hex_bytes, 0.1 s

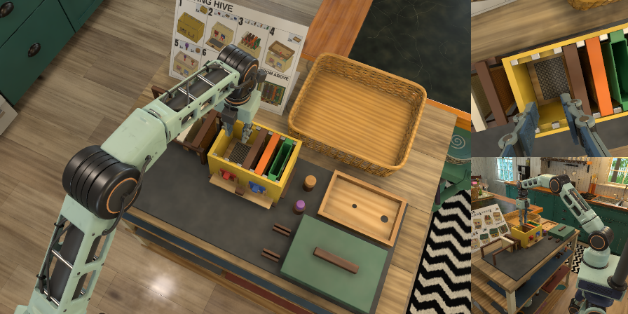R 1 918 499, 0 100 1, 90 0 -44, 35. Base. Camera 1131, 0 91 42, 100 0 0

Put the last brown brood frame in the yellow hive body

8416F27FF800800800B50800800800
